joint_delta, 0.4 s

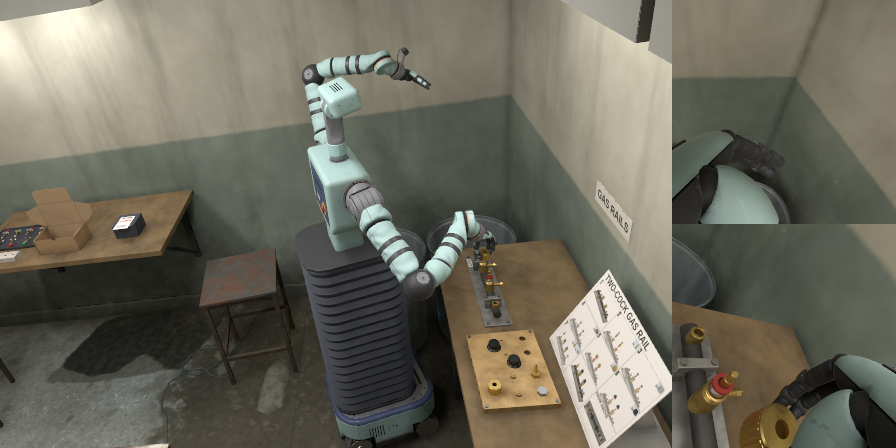R joints 10 61 -15 126 71 -81 46, 396 -282 149, 0 -1 -100, 94 35 0, 31, tips 13 17 104, 18 61 105, 3 61 105. L joints 8 145 25 111 -82 65 -59, 426 237 598, 65 -54 -53, -41 -84 36, 81, tips 13 10 103, 18 -89 104, 3 -89 105. Torso joints 375. Base. Camera -292 -1665 1287, 12 84 -53, 96 -24 -16

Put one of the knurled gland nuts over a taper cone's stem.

R605441414433549512366485t502526491i499482495m501490497 L501500500501500500500500 B500500500
